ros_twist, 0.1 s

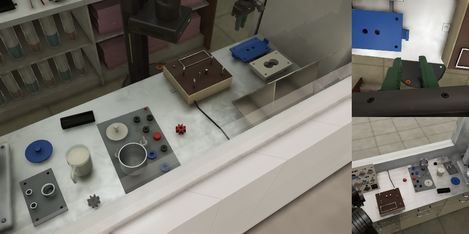R 493 -155 206, 0 0 -100, -42 -91 0, 26. Base. Camera 648 -1410 1099, -20 57 -80, 93 38 3

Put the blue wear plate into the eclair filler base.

twist: {linear: {x: 0.020, y: 0.018, z: -0.283}, angular: {x: -0.01, y: -0.02, z: -0.55}}
gripper: {position: 0.026}
cmd_vel: {linear: {x: 0.000, y: 0.000}, angular: {z: 0.00}}
